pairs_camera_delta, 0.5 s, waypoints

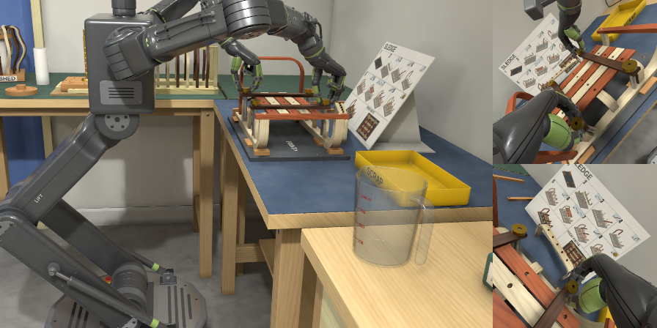R 221 -182 1445, -4 94 33, 91 -9 40, 20, tips 14 30 124, 24 64 126, 7 64 125, -10 42 56, -22 41 52. L -2 -233 1567, -4 94 33, -99 -7 8, 20, tips 16 -29 124, 24 -63 125, 7 -64 125, -10 -42 56, -22 -42 51. Base. Camera 1264, 4 -94 -33

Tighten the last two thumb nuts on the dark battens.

R: position x=-1 y=+0 z=+1 rotation rx=-2.2 ry=+43.0 rz=+14.3 grip=-15 thumb thumb_x=+3 thumb_y=+13 thumb_z=-4 index index_x=-1 index_y=-8 index_z=-2 middle middle_x=+0 middle_y=-6 middle_z=-3 ring ring_x=+0 ring_y=+0 ring_z=-1 little little_x=+0 little_y=+1 little_z=-1 | L: position x=+0 y=-1 z=+2 rotation rx=-2.1 ry=+42.4 rz=+14.8 grip=-14 thumb thumb_x=-1 thumb_y=-14 thumb_z=-4 index index_x=-1 index_y=+5 index_z=-2 middle middle_x=+0 middle_y=+8 middle_z=-3 ring ring_x=-1 ring_y=-2 ring_z=-1 little little_x=+0 little_y=+0 little_z=+0 | base forward=+0 left=+0 turn_left=+0.0
